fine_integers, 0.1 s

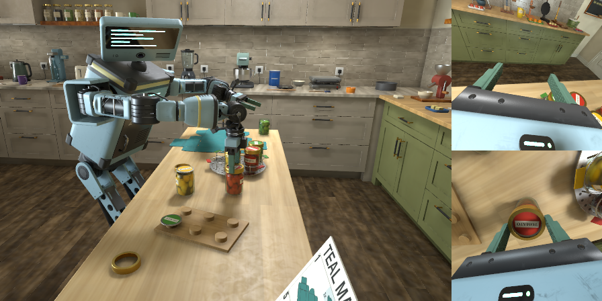R 649 -186 109, 1 1 -100, -12 99 1, 71. L 590 279 251, 96 2 -27, 2 -100 0, 94. Base. Camera 1028 -1243 553, -35 88 -32, 93 37 1
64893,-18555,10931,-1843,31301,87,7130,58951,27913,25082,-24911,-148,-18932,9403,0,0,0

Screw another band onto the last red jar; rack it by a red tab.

64883,-18578,10756,1716,31375,-2,5765,58938,27910,25095,-24912,-146,-18932,9403,-6,-11,0
